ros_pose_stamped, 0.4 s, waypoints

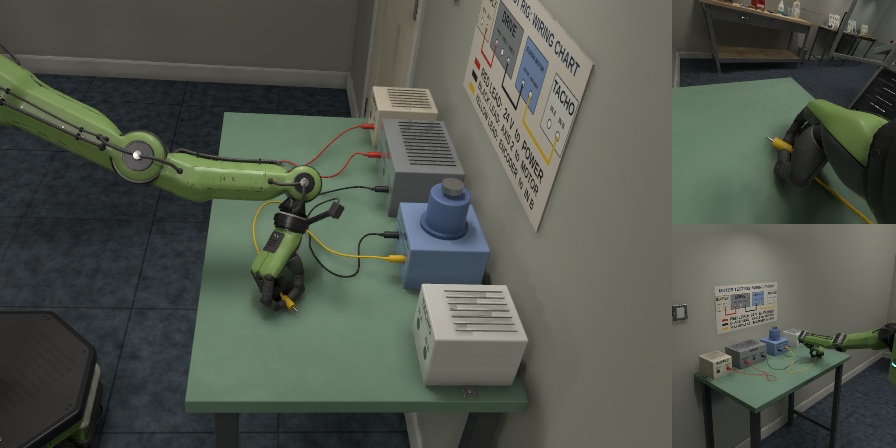R 286 -746 0, -3 -35 -94, -100 8 0, 1, tips 18 34 105, 18 57 108, 7 44 64, -10 42 57. Base. Camera -387 -1316 857, 65 47 -60, 63 -77 9
pose: {position: {x: 0.2856, y: -0.7456, z: -0.0003}, orientation: {x: 0.669, y: -0.722, z: 0.120, w: 0.131}}
gripper: {position: 0.0013}
thumb: {thumb_x: 0.0178, thumb_y: 0.0343, thumb_z: 0.1053}
index: {index_x: 0.0184, index_y: 0.0574, index_z: 0.1075}
middle: {middle_x: 0.0068, middle_y: 0.0438, middle_z: 0.0642}
ring: {ring_x: -0.0099, ring_y: 0.0415, ring_z: 0.0571}
base: {forward: 0.0000, left: 0.0000, turn_left: 0.000}

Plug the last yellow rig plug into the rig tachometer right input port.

pose: {position: {x: 0.3001, y: -0.7473, z: 0.0432}, orientation: {x: 0.707, y: -0.687, z: 0.117, w: 0.121}}
gripper: {position: 0.0000}
thumb: {thumb_x: 0.0178, thumb_y: 0.0393, thumb_z: 0.1033}
index: {index_x: 0.0194, index_y: 0.0504, index_z: 0.1045}
middle: {middle_x: 0.0068, middle_y: 0.0445, middle_z: 0.0629}
ring: {ring_x: -0.0099, ring_y: 0.0423, ring_z: 0.0555}
